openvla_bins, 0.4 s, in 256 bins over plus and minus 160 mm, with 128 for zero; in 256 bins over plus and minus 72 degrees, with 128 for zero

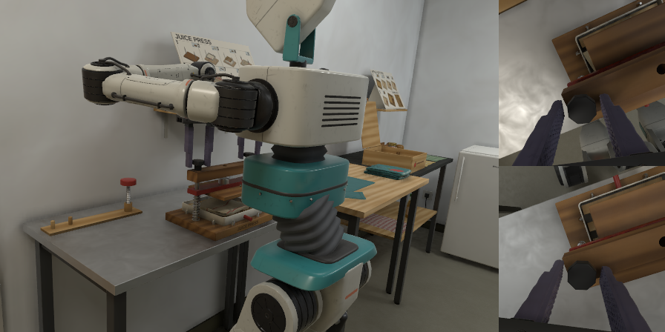R -1 -38 1315, -7 98 21, -92 2 -40, 49. L -151 -10 1135, -7 97 21, 82 -6 57, 49. Base. Camera 450, 7 -97 -21

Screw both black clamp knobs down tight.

128 128 128 134 44 110 98 128 128 128 134 44 110 98 128 128 128
